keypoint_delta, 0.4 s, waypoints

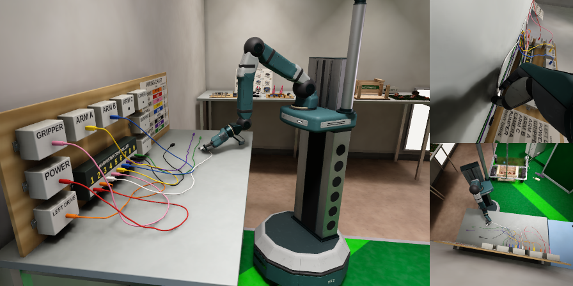R -58 477 1385, -76 53 37, -43 0 -90, 4, tips 17 33 124, 16 60 125, 7 45 65. Base. Camera 491, 0 31 95, 100 1 0

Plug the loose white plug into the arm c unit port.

R493448487495500491499500498t501507498i501494498m500500500 B500500500
